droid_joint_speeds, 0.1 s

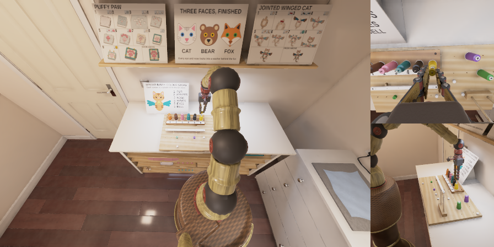R joints 31 31 26 74 0 50 -1, 605 -346 1028, 0 1 -100, -51 -86 0, 18. Torso joints 328. Base. Camera 44 149 1812, 52 -30 -80, -50 -87 0

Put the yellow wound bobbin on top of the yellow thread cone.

[0.01, 0.03, 0.02, 0.00, 0.00, -0.05, -0.01, 1.00, 0.000, 0.000, 0.000, 0.00]
